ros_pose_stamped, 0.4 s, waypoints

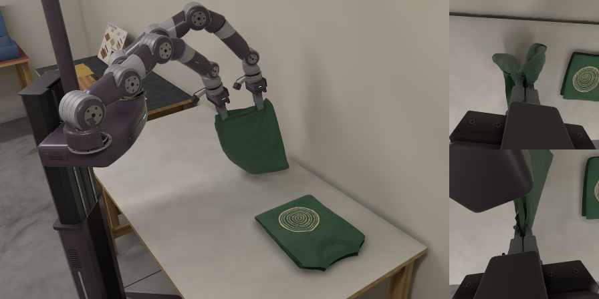R 398 310 353, 16 23 -96, 66 -75 -7, 6. L 538 412 349, 15 6 -99, 52 -85 2, 6. Base. Camera 657 -1306 1137, -14 86 -50, 99 13 -6
right_pose: {position: {x: 0.3978, y: 0.3103, z: 0.3533}, orientation: {x: -0.927, y: -0.347, z: -0.115, w: 0.083}}
right_gripper: {position: 0.0064}
left_pose: {position: {x: 0.5380, y: 0.4117, z: 0.3485}, orientation: {x: -0.959, y: -0.270, z: -0.080, w: 0.011}}
left_gripper: {position: 0.0064}
base: {forward: 0.0000, left: 0.0000, turn_left: 0.000}

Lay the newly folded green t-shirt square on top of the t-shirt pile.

right_pose: {position: {x: 0.4575, y: 0.2397, z: 0.2605}, orientation: {x: -0.926, y: -0.351, z: -0.127, w: 0.064}}
right_gripper: {position: 0.0044}
left_pose: {position: {x: 0.5951, y: 0.3439, z: 0.2564}, orientation: {x: -0.958, y: -0.268, z: -0.101, w: 0.001}}
left_gripper: {position: 0.0042}
base: {forward: 0.0004, left: -0.0005, turn_left: 0.000}
